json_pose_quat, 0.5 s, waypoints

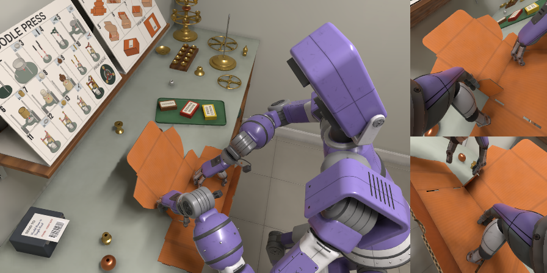R 418 -62 21, -5 -3 -100, 91 40 -6, 76, tips 15 3 124, 21 90 125, 2 97 126, -12 91 122. L 492 133 77, -1 1 -100, -85 53 2, 72, tips 15 -3 125, 20 -89 125, 4 -91 125, -12 -92 122. Base. Camera 326 689 1000, 13 -71 -69, -96 -26 8
{"right": {"position": [0.418, -0.062, 0.021], "rotation": [0.013, -0.546, -0.837, 0.026], "gripper": 0.076, "thumb": [0.015, 0.003, 0.124], "index": [0.021, 0.090, 0.125], "middle": [0.002, 0.097, 0.126], "ring": [-0.012, 0.091, 0.122]}, "left": {"position": [0.492, 0.133, 0.077], "rotation": [0.004, 0.484, -0.875, -0.008], "gripper": 0.072, "thumb": [0.015, -0.003, 0.125], "index": [0.020, -0.089, 0.125], "middle": [0.004, -0.091, 0.125], "ring": [-0.012, -0.092, 0.122]}, "base": [0.000, 0.000, 0.000]}

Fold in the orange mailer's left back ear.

{"right": {"position": [0.413, -0.064, 0.008], "rotation": [0.029, -0.545, -0.836, 0.046], "gripper": 0.061, "index": [0.022, 0.090, 0.126], "middle": [0.005, 0.086, 0.127]}, "left": {"position": [0.499, 0.116, 0.077], "rotation": [-0.009, 0.442, -0.897, 0.016], "gripper": 0.073, "index": [0.021, -0.092, 0.125], "ring": [-0.012, -0.091, 0.122]}}
